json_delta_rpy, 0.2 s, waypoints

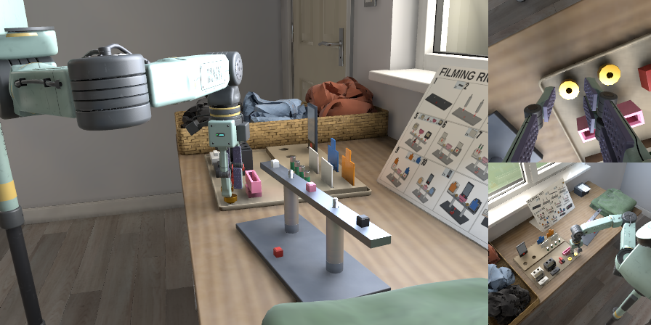R 599 -5 45, 0 0 -100, 42 91 0, 38. Base. Camera 464 -927 376, 17 94 -29, 98 -19 -5

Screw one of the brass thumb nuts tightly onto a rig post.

{"arm": {"position": {"x": 1.3, "y": -0.1, "z": -19.0}, "rotation": {"roll": 0.0, "pitch": 0.2, "yaw": 0.0}}, "base": {"forward": 0.2, "left": -0.3, "turn_left": 0.0}}
